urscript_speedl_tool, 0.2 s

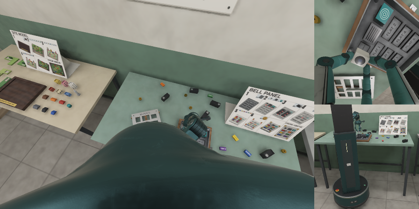R 192 709 207, 0 100 0, -31 0 -95, 32, tips 0 -44 152, 12 7 153, -12 7 153. Base. Head -7 62. Camera 1664, 0 88 47, 100 0 0

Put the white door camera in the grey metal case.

speedl(in_tool([0.004, 0.001, -0.001, 0.00, 0.00, 0.00]), a=5)
rq_move(226)
set_thumb([0.000, 0.000, 0.000])
set_index([0.000, 0.000, 0.000])
set_middle([0.000, 0.000, 0.000])
set_base([-0.005, 0.000, -0.01])
set_head([0.00, 0.00])
